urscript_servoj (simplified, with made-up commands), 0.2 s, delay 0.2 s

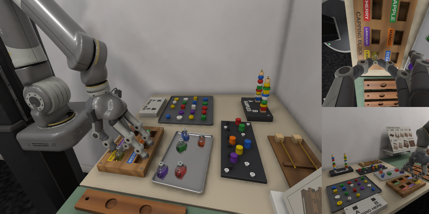R joints 0 -6 -22 140 -15 50 -29, 362 -124 68, 6 0 -100, 99 -10 6, 12, tips 0 -18 176, 30 96 176, 0 17 178, -30 101 174. Torso joints 610. Base. Camera 606 -521 391, -20 88 -43, 98 17 -11
servoj([-0.0031, -0.1088, -0.3925, 2.4357, -0.2603, 0.8771, -0.5001])
rq_move(236)
set_thumb([0.000, -0.018, 0.176])
set_index([0.030, 0.096, 0.176])
set_middle([0.000, 0.017, 0.178])
set_ring([-0.030, 0.101, 0.174])
set_torso([0.610])
set_base([0.000, 0.000, 0.0000])

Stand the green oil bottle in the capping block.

servoj([-0.0358, -0.0183, -0.3145, 2.2719, -0.2699, 0.9692, -0.2516])
rq_move(218)
set_thumb([0.000, -0.023, 0.176])
set_index([0.030, 0.114, 0.165])
set_middle([0.000, 0.022, 0.178])
set_ring([-0.030, 0.120, 0.161])
set_base([0.000, 0.000, 0.0002])
